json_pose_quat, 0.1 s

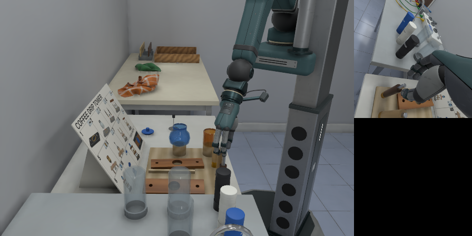R -7 614 179, 0 0 -100, -9 100 0, 33, tips 15 23 124, 24 70 125, 6 72 125. Base. Camera -367 1358 600, 54 -75 -37, -81 -59 2
{"arm": {"position": [-0.007, 0.614, 0.179], "rotation": [0.000, -0.043, 0.999, -0.001], "gripper": 0.033, "thumb": [0.015, 0.023, 0.124], "index": [0.024, 0.070, 0.125], "middle": [0.006, 0.072, 0.125]}, "base": [0.000, 0.000, 0.000]}

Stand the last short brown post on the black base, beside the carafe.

{"arm": {"position": [-0.007, 0.614, 0.148], "rotation": [0.001, -0.042, 0.999, -0.001], "gripper": 0.027, "thumb": [0.015, 0.030, 0.123], "index": [0.024, 0.067, 0.124], "middle": [0.006, 0.070, 0.125]}}
